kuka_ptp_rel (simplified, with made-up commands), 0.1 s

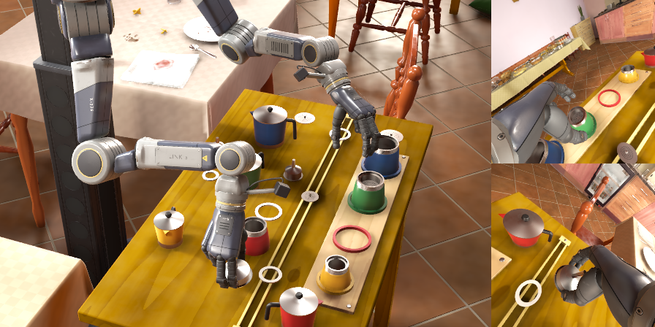R joints 53 32 -57 81 -2 -95 89, 481 -390 64, 5 15 -99, 4 -99 -15, 50, tips 15 12 124, 24 77 125, 7 77 125, -10 42 56, -22 41 51. L joints 11 36 -38 74 32 -51 6, 617 -3 154, 12 -31 -94, -90 37 -24, 74, tips 15 -2 125, 24 -91 126, 7 -91 126, -10 -40 66, -21 -39 60. Torso joints 645. Base. Camera 908 -1452 1159, -29 76 -59, 93 36 0

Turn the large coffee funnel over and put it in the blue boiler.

R: PTP_REL {A1 1.31, A2 -1.58, A3 1.71, A4 3.87, A5 3.96, A6 -0.41, A7 -2.69}
R: GRIP(35.1)
L: PTP_REL {A1 3.32, A2 -4.69, A3 0.26, A4 4.17, A5 6.38, A6 1.73, A7 -6.47}
L: GRIP(74.4)
